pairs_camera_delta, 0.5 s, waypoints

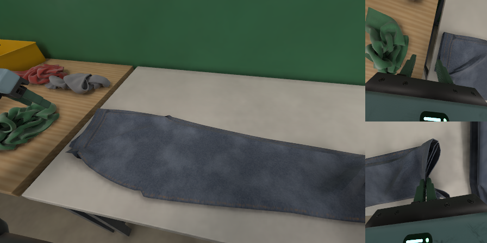R 577 108 319, -6 59 80, 98 20 -6, 4. L -418 -55 423, 7 35 93, 98 13 -12, 50. Base. Head 10 45. Camera 1223, 0 -71 -71

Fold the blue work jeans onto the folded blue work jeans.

R: position x=-68 y=-59 z=-39 rotation rx=-0.9 ry=+2.4 rz=-2.9 grip=-1 | L: position x=+0 y=+0 z=+0 | base forward=+0 left=+0 turn_left=+0.0 | head pan=-0.1 tilt=+0.1
